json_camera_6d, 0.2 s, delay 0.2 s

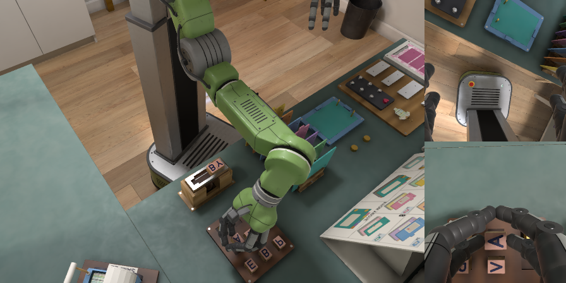R 48 225 729, -38 76 52, -61 -63 47, 0, tips 18 -5 147, 18 7 147, -18 19 147, -18 -20 146. L 328 -361 944, 10 82 57, -47 54 -70, 126, tips 18 74 147, 18 -74 147, -18 -74 147, -18 74 147. Base. Camera 805, 1 -59 -81
{"right": {"position": [0.048, 0.225, 0.729], "rotation": [-0.694, 0.139, -0.707, -0.610, -0.634, 0.475], "gripper": 0.000, "thumb": [0.018, -0.005, 0.147], "index": [0.018, 0.007, 0.147], "middle": [-0.018, 0.019, 0.147], "ring": [-0.018, -0.020, 0.146]}, "left": {"position": [0.328, -0.361, 0.944], "rotation": [0.877, 0.198, -0.438, -0.470, 0.541, -0.697], "gripper": 0.126, "thumb": [0.018, 0.074, 0.147], "index": [0.018, -0.074, 0.147], "middle": [-0.018, -0.074, 0.147], "ring": [-0.018, 0.074, 0.147]}, "base": [0.000, 0.000, 0.000]}

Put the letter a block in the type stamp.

{"right": {"position": [0.023, 0.147, 0.715], "rotation": [-0.695, 0.131, -0.707, -0.604, -0.640, 0.475], "gripper": 0.000, "thumb": [0.018, -0.002, 0.145], "index": [0.018, 0.002, 0.144], "middle": [-0.018, 0.015, 0.145], "ring": [-0.018, -0.015, 0.145]}, "left": {"position": [0.328, -0.361, 0.944], "rotation": [0.877, 0.197, -0.438, -0.470, 0.540, -0.698], "gripper": 0.126, "thumb": [0.018, 0.074, 0.147], "index": [0.018, -0.074, 0.147], "middle": [-0.018, -0.074, 0.147], "ring": [-0.018, 0.074, 0.147]}, "base": [0.000, 0.000, 0.000]}
